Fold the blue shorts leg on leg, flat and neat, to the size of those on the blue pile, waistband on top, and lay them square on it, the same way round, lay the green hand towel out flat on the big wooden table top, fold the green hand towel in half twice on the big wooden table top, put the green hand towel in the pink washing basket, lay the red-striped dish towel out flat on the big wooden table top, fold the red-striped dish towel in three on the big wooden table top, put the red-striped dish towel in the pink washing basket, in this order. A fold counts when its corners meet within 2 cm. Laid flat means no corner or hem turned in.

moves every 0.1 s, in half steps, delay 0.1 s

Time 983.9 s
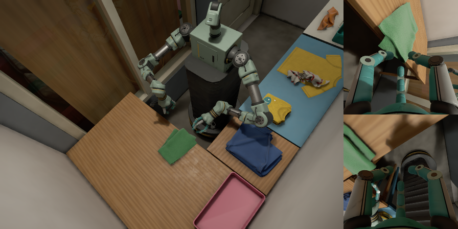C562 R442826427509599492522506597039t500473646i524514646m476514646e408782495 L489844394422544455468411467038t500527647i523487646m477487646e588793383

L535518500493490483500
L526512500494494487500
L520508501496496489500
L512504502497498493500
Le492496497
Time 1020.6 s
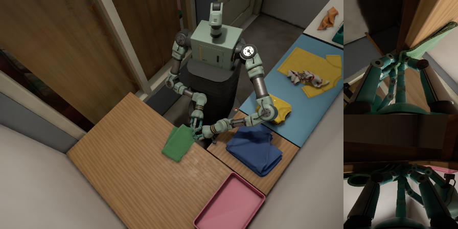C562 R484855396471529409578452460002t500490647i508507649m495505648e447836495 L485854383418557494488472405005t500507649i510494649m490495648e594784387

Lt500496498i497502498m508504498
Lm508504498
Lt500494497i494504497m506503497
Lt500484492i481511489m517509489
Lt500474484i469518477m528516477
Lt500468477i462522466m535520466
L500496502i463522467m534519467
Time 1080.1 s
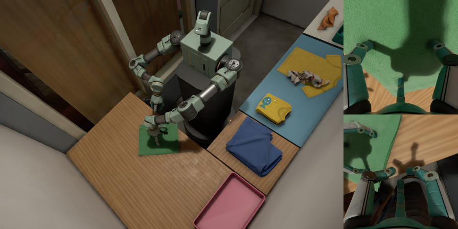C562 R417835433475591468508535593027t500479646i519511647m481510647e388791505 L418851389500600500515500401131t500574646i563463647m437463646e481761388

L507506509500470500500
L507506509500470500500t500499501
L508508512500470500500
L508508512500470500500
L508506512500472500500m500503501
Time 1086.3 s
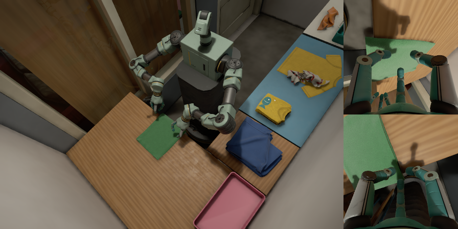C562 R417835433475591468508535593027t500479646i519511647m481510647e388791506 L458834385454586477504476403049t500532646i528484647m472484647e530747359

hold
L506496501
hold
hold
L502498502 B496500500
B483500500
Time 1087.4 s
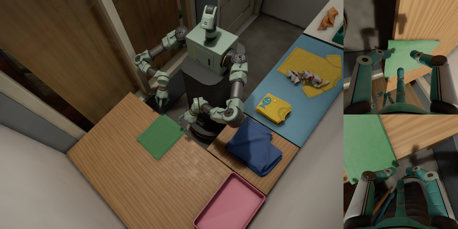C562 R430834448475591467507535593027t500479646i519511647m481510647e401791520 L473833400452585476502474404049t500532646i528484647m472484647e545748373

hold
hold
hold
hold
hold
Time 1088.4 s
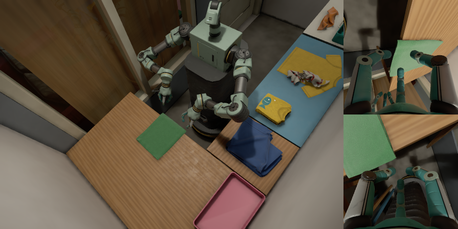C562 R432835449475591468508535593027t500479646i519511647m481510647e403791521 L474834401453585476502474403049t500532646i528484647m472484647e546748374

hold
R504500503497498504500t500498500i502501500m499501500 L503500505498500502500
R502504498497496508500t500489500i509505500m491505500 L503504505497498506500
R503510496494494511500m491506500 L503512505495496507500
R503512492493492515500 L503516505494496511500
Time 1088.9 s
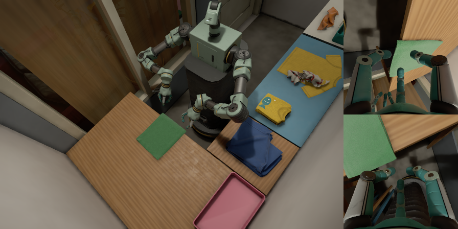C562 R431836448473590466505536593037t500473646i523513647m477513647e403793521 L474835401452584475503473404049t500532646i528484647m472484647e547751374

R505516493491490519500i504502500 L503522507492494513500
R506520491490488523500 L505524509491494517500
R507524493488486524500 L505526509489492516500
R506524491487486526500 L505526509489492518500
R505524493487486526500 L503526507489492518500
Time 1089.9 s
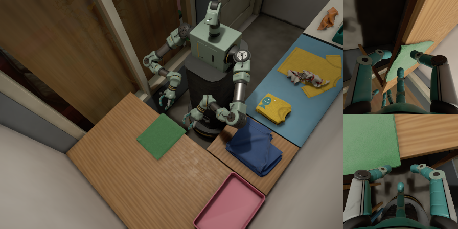C562 R432846443454571447474546585049t500468646i528516647m472516647e410806524 L475846402438566458521462410049t500532646i528484647m472484647e548778377

R505526493491486527500 L501528504487492516500
R505528495491486527500 L501528504487490516500
R505526495492488523500 L501526504489492516500
R503524494494488521500 L501520504491492515500
R503516494495490517500 L502516502492494511500
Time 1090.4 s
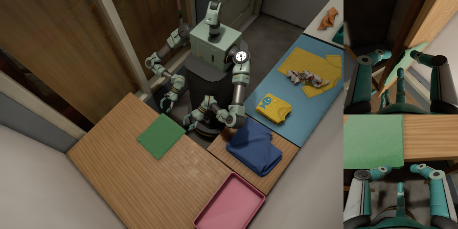C562 R433852441447558438457544579049t500468646i528516647m472516647e413810524 L474852403434554449531458415049t500532646i528484647m472484647e548790381

R503512496496494511500 L501510504495496507500
R502506498499496506500 L500506502
R502502502500498502500
hold
R502496502
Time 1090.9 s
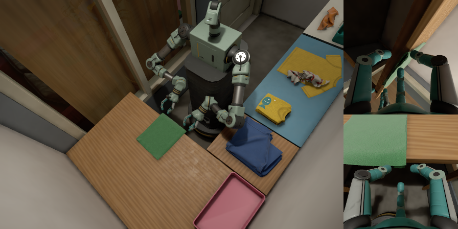C562 R433854441446553435451542576049t500468646i528516647m472516647e413810524 L474854403433550446535457417049t500532646i528484647m472484647e548794382

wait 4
L500496502
hold
hold
Rt500494500i505503500m495503500 L500498502t500506500i505497500m495497500
R500498500 L498498500
R498498498 L496496497i504498500
R497498493m498501500 L494496497m498499500
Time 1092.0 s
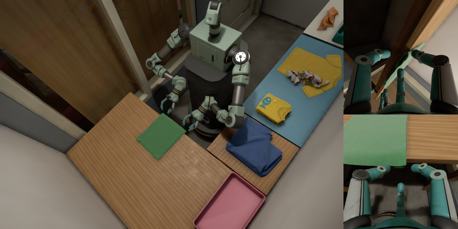C562 R433854441446553435451543576058t500463646i532518647m468519647e413810524 L474854403433550446535457417058t500537646i532481647m468481647e548794382

R495498491 L492494497
R493498491 L491496494
R493498491 L489494494
R493498491 L489496494
R493498491 L491494494
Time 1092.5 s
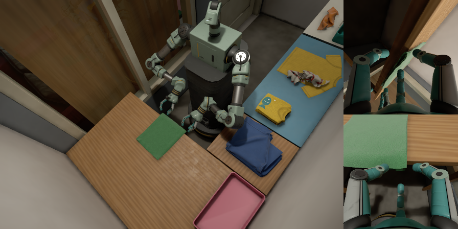C562 R432854438446553435451542576060t500462646i533519647m467519647e413809522 L472854401433550446535457417060t500538646i533481647m467481647e547793382

R493498491 L491494494e486490500
R493498491 L491494492e486486498
R493498491 L489496494
R491498490 L489496492
R493498491 L491496492
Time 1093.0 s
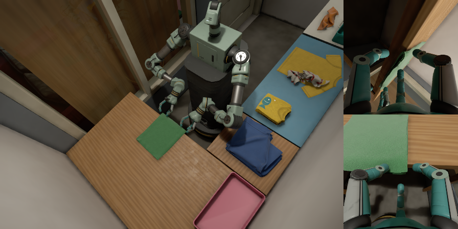C562 R430855436446553435451543576060t500462646i533519647m467519647e412808521 L469853400433550446535457417060t500538646i533481647m467481647e545790382

R493498491500500502500 L491494492
R493496491 L491494492
R491496490 L489496494
R491496490 L491496492498498502500
R491498490 L491498494
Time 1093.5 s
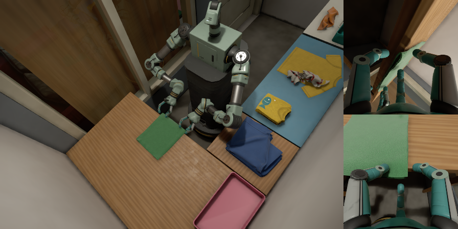C562 R428855434445553435450542576060t500462646i533519647m467519647e412807520 L467853398433550446535457417060t500538646i533481647m467481647e544789381

R493498491 L491496492
R493498491 L491496494500500500500
R493496491 L491496492
R492496488 L493498493
R492496488 L491498492
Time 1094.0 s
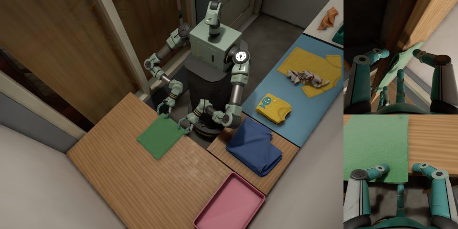C562 R426855431445553435450542576060t500462646i533519647m467519647e411806518 L465853396433550445536456417060t500538646i533481647m467481647e543788381

R491498490 L491496492
R493498491 L491496494
R493496493 L493496493
R493496493 L495496495
R495496493 L497496495
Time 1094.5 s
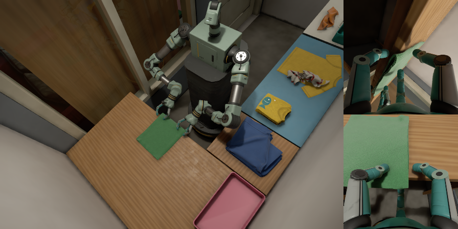C562 R424855429445553435450542576060t500462646i533519647m467519647e411805517 L463853394433550445535456417060t500538646i533481647m467481647e542787381

R497494495 L498494498
R498492498 L498492500e490488498
R498488500 L500490500
R500486502 L502488502
R504484503 L502488502
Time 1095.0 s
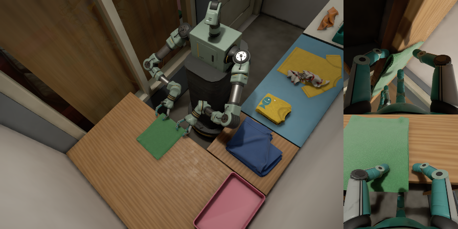C562 R423853428445553435450542576060t500462646i533519647m467519647e410804517 L462852393433549445536456417060t500538646i533481647m467481647e541786381

R505484505 L502488502
R506484503 L502490500
R502486502 L502492500
R502488502 L502492500
R502490502
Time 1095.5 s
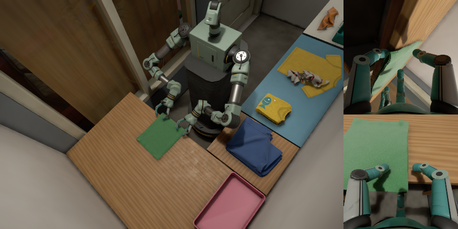C562 R424851428445553435450542576060t500462646i533519647m467519647e410803517 L462850393433550445536456417060t500538646i533481647m467481647e541785380

hold
R502494500
hold
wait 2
Rt500505500i495498500m504497500 L501498504t500495500i496503500m505503500
R502496502500502498500 L503498505502502500500
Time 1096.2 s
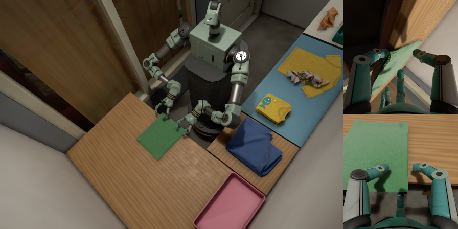C562 R424850428445553435450542576059t500463646i533519647m468519647e410803517 L462850393433550445536456417058t500537646i532481647m468481647e541785380

R503496505i496498500m504497500 Li496502500
Rt500504500i496497500m505497500 L504498503t500495500i495502500m505503500
R503498505t500504500i496497500m505498500 L504498503i495502500m505503500
R503498505t500504500i496497500m505498500 Lt500496500i496502500m505503500
Rt500504500i496498500m505497500 L504496503t500496500i496503500m505503500
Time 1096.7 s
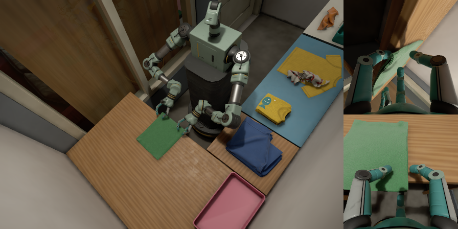C562 R424850429445553436452543576043t500470646i526515647m475515647e410803517 L463850394432550446535457417042t500530646i526485647m476486647e542785380

R503498505t500504500i496498500m504497500 L504496503t500496500i496503500m505503500
R503498505t500504500i496498500m505497500 L503498505t500496500i495503500m505503500
R503498505t500504500i496498500m501500500 L503498505t500496501i495503500m505503500
R503498505t500504500i496497500m499501500 Lt500496500i495503499m505503499
Rt500504500i496497500 L504496503t500495500i495503500m505503500
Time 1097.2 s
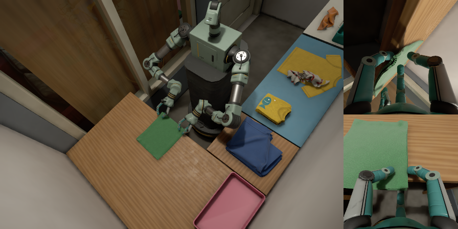C562 R424850429445553436451542576032t500476646i520512647m479513647e410804517 L463850394432550446535457417029t500524647i521488647m483490647e542785380

R503500505t500504500i496497500 L504500503t500494500i495503500m505503500
R505502505t500504500i495498500 L506502503t500495500i495503500m504503500
R505504505t500504500i495498500 L504504503t500495500i494504499m505503500
R506504503t500504501i495498500 L504504503t500495500i494504499m505503500
R504504503t500504501i495497500 L504504503t500495500i494504499m505503500
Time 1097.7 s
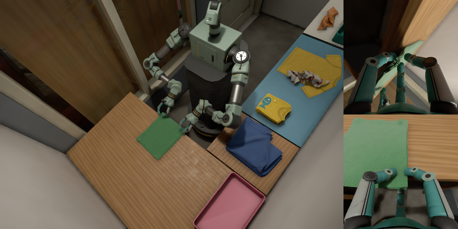C562 R425851430445553436452542576024t500482647i514508647m477513647e410804518 L464851395432550446535457417015t500516647i515490647m489494647e542786380

R503504505t500505500i495497500 L504504503t500495500i494504499m505503500
R503502505t500506500i495497500 L504502503t500495500i494504499m505503499
R503502505t500506500i495497500 L504502503t500495500i494504499m506504499
Rt500505500i495497500 Lt500494500i494504499m507504499
Rt500506500i495497500 Lt500493499i493504499m506503499
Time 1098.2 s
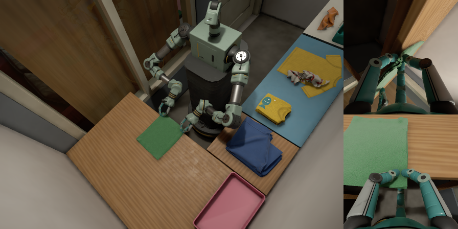C562 R425852431445553436451542576014t500490647i507504647m477513647e411805518 L464852395432550446535457417007t500511648i512493648m491496649e543787381

Rt500506500i495497500 Lt500492496i491506495m510505494
Rt500506499i494496499 Lt500482490i478513486m524513484
Rt500507499 Lt500473482i467520473m535519470
Rt500512493i485491489m514492494 Lt500471480i464522468m538520465
Rt500522486i473483477m526485485
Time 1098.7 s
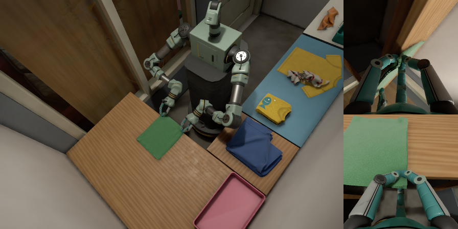C562 R426852431445553436451542576008t500495648i504505649m479512646e411805518 L465852395432550446535457417001t500507646i509492648m494501647e543787381

Rt500530478i465477465m534480477 Lm536516468
Rt500528479m528484480
Rm526485481 Lm536516467
Rt500527480
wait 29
R502496500502500498500 L500494500502500498500t500475483i468522473m535515470
R500490500505500497500 L498488500503500494500t500480488i475518481m529511479
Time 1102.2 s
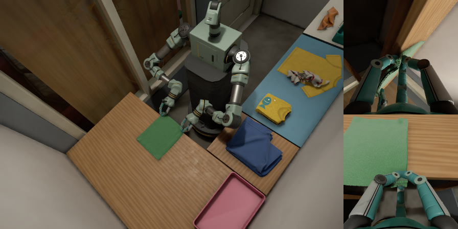C562 R425852431445553436451542576001t500497647i503505648m486508643e411805518 L464852395432550446535457417001t500507647i508492647m493501648e543787381

R496480497507500493500 L495478495506500491500t500484492i480515487m523508485
R495472495510498491500 L493470495508500489500t500486492i482514488m522507486
R493462493512498490500 L489460490511500486500e484440487
R491458490514498488500 L489458490513500484500e482426485
R488456488516500487500 L486456486513500482500e482422487
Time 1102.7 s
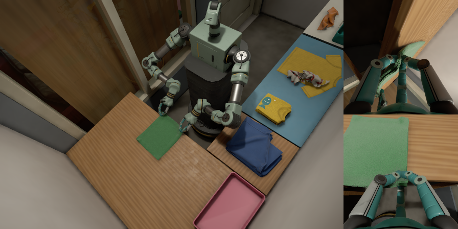C562 R424846429449561439453540579001t500497647i503505648m486508643e408799516 L463846393437559449531459414002t500507647i509491648m492501648e541777378

R486458486517500485500 L486458486515500482500e486424489
R485460483517500485500 L484458485515500482500
R483460483519500485500 L483460483515500482500
R481460481518500487500 L481460483515500482500
R481462481518500487500 L479460480513500482500
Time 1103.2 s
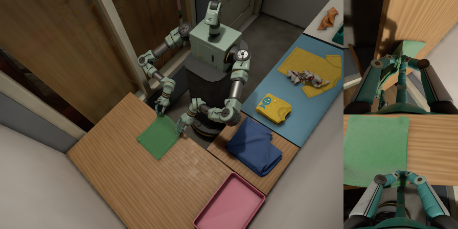C562 R421838426457574448457534584001t500497647i503506648m486508643e404788511 L459838390446572457526465410002t500507647i509491648m493501648e538761376

R481464481517500485500 L479462480513500482500
R479466480517500485500 L479464478513500482500
R479466478517500485500 L479468478515498482500
R481468479516500487500 L479468480515500482500m522508486
R481468479516500487500 L477470480515500482500
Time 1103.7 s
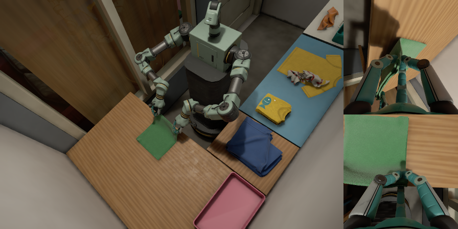C562 R416832421465584459461527588001t500497646i503506648m486508644e402778506 L455832385457583465522472407002t500507647i509491648m493501648e534748378

R479470478516500487500 L477470478513500482500
R477472478514500486500 L477472478513500482500i481515487
R479474478514500486500 L477474478515500482500
R479476478516500487500 L478476476515500484500
R477478478516500487500 L477478478515500484500
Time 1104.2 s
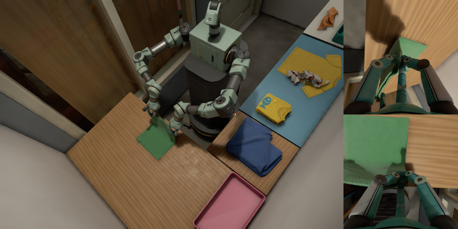C562 R411827416474592469463520591001t500497646i503506648m486508644e402771501 L450827380469592475519480404002t500507647i509491648m493501648e529741381

R478480476516500487500 L478480476513500482500
R479482478516500487500 L477480478513500482500
R479482478516500487500 L477482478513500482500
R479484478516500487500 L479484480513500484500
R481486481516500487500 L481486481513500484500
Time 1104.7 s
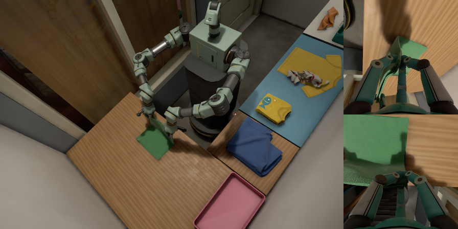C562 R407824411484597481465512593001t500497646i503506648m486508644e406766492 L445823375481597484517487402002t500507647i509491648m493500648e522741384

R483486483514500488500 L483490483513500486500
R488490488510500491500 L486492487510500489500
R491492490507500493500 L491494492505500493500
L496494497503500496500
hold
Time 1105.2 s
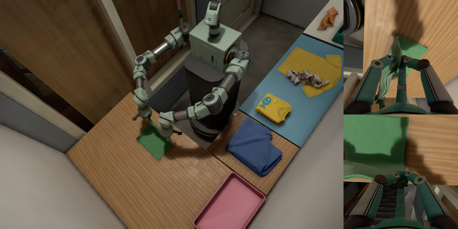C562 R404822408491599489465507594001t500497646i503506648m486508644e409764486 L442822372489599491516493401002t500507647i509491648m493500648e516744387

hold
hold
hold
hold
L504498503
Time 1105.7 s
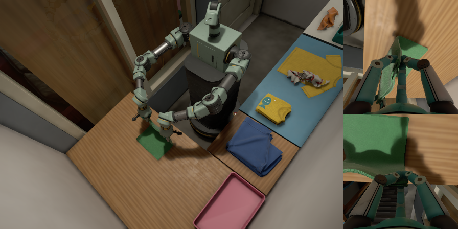C562 R404822408491599489465507594001t500497646i503506648m486508644e410764486 L442822372489599491516493401002t500507647i509491648m493500648e516744387

Le491498507
hold
hold
hold
hold
hold
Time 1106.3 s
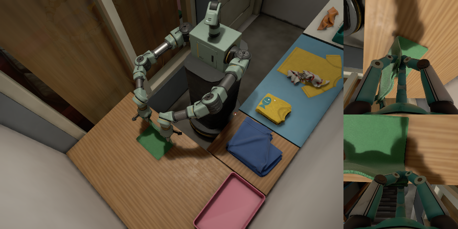C562 R404822408491599489465507594001t500497646i503506648m486508644e410764486 L442822372489599491516493401002t500507647i509491648m493500648e516743388

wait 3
L504496503
R503496505 L505496505 B501500500
R507496507 L507496505 B503500500
R507498507 L509498508 B504500500
R509498510 L509498508 B505500500
R510498512 L511498510 B506500500
R514496514 L514496514 B507500500
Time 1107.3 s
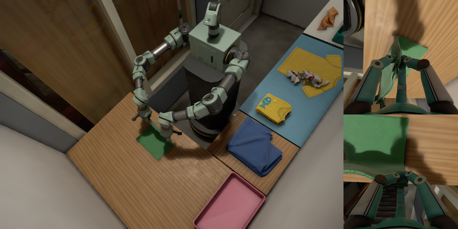C562 R403822408491599489465507594001t500497646i503506648m486508644e407764485 L442822372489599491516493401002t500507647i509491648m493500648e516742385

R516496515 L515498517 B508500500
R517496517 L517498517 B509500500
R517496519 L517498517 B510500500
R517498521 L519498519 B511500500
R521498522 L521496522 B512500499
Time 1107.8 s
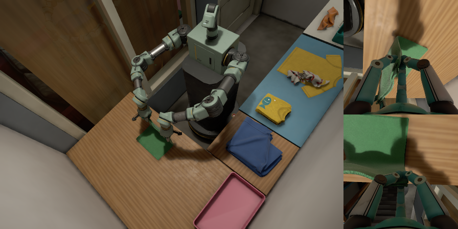C562 R403822408491599489465507594001t500497646i503506648m486508644e402764485 L442822372489599491516493402002t500507647i509491648m493500648e515740381

R523498522 L522496524 B513500499
R522496524 L524496526 B514500500
R524496526 L524498526 B514500500
R526496527 L526498527 B515500500
R528498529 L528498529 B516500500
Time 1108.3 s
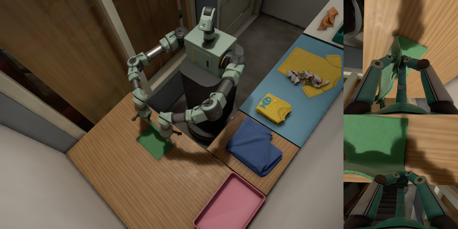C562 R403822408491599489465507594001t500497646i503506648m486508644e397764484 L441822372489599491515493401002t500507647i509491648m493500648e514738375

R528496529 L528496529 B516500500
R528498529 L528498529 B516500500
R529496531 L529498531 B517500500
R529498533 L531496532 B518500500
R529498531502500498500 L531498532 B518500499
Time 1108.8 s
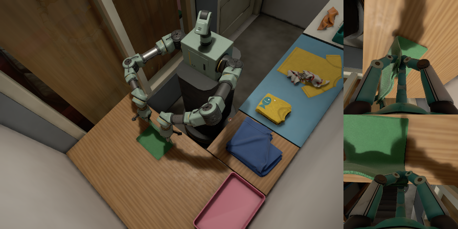C562 R403822408491599489465507594001t500497646i503506648m486508644e387763482 L441822372489599491516493401002t500507647i509491648m493500648e512735366

R529498531 L529498531 B518500499
R531496532 L531498534 B518500500
R531498534 L531496534500498498500e506486501 B518500500
R531498534 L531496534e506486501 B518501500
R531498534 L531496534e506486501 B518501499
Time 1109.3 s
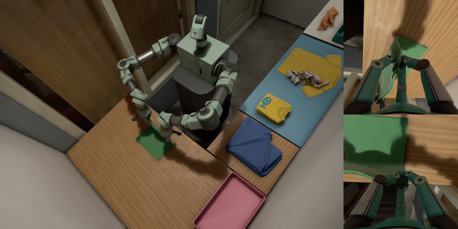C562 R403822408492599490466507594001t500497646i503506648m486509644e379762478 L441822372489599491516493402002t500507647i509491648m493500648e508731359

R531496532 L531498532e506494499 B518500500
R529496531 L532498530e508492499 B518500500
R527496531 L529498531e508490499 B518500500
R527498531 L529498531 B517500499
R530498529 L527498531 B516500500
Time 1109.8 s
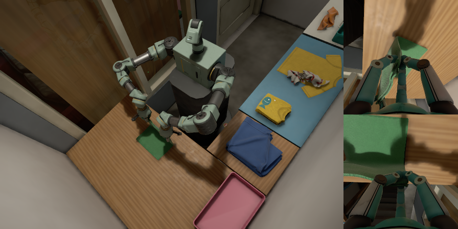C562 R403822408492599490466507594001t500497646i503506648m486509644e372760474 L441822372489599491516493402002t500507647i509491648m493500648e503728352

R528498529 L527498531 B516500500
R528496529 L528496529 B516500500
R524498526 L526498527 B515500500
R524498524 L524498524 B514500500
R524498524 L524498524 B513500500
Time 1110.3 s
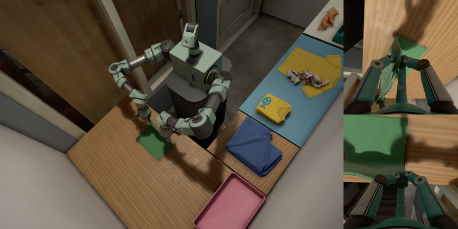C562 R403822408492599490466507594001t500497646i503506648m486509644e366760470 L441822372489599491516493402002t500507647i509491648m493500648e499726347

R522496524 L522496524 B512500499
R521496522 L521498522 B511500499
R519496519 L519498519 B511500500
R517498517 L517498517 B510500500
R515498517 L516498515 B509500500
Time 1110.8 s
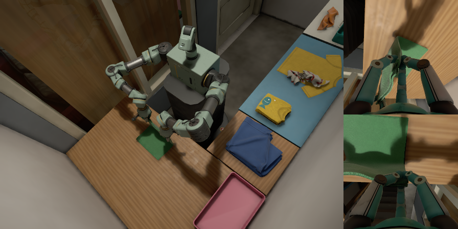C562 R403822408492599490466507594001t500497646i503506648m486509644e362759466 L441822372490599491516493402002t500507647i509491648m493500648e495725343

R514498514 L514498514 B507500500
R512496514 L514496514 B506500500
R510496512 L510496512 B505500500
R509496510 L509498510 B505500500
R507498507 L507498507
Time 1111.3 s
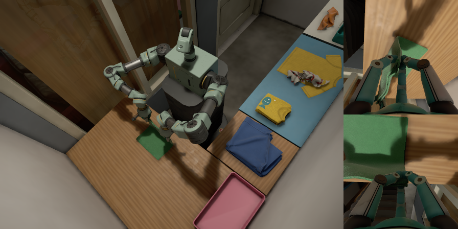C562 R403822408492599490466507594001t500497646i503506648m486509644e360758464 L441822372489599491516493402002t500507647i509491648m493500648e493724341

B502500500
hold
hold
hold
hold
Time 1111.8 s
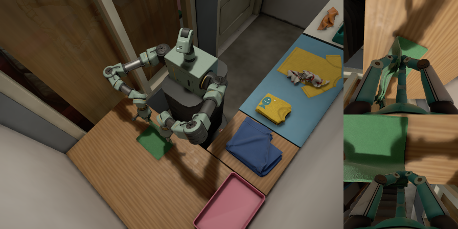C562 R403822408492599490466507594001t500497646i503506648m486509644e360758464 L442822372490599491516493402002t500507647i509491648m493500648e493724341

hold
hold
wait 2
R500498500 L500498500500500498500
R496498497502500498500 L498498498502500498500
R493498495505500497500 L493498493505500495500
